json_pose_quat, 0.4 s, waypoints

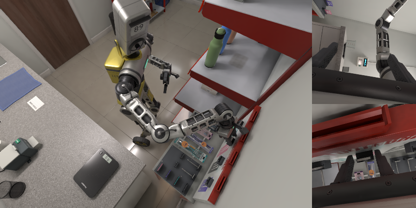R 635 -322 1074, 47 -22 -85, -42 -91 0, 46. L 224 12 989, 9 -99 12, -1 12 99, 110. Base. Camera 346 -629 1843, -15 49 -86, 97 22 -5
{"right": {"position": [0.635, -0.322, 1.074], "rotation": [0.058, 0.940, -0.208, 0.266], "gripper": 0.046}, "left": {"position": [0.224, 0.012, 0.989], "rotation": [0.749, 0.661, 0.029, 0.033], "gripper": 0.110}, "base": [0.000, 0.000, 0.000]}

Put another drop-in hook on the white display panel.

{"right": {"position": [0.631, -0.321, 1.081], "rotation": [0.057, 0.940, -0.208, 0.265]}, "left": {"position": [0.223, 0.011, 0.989]}}
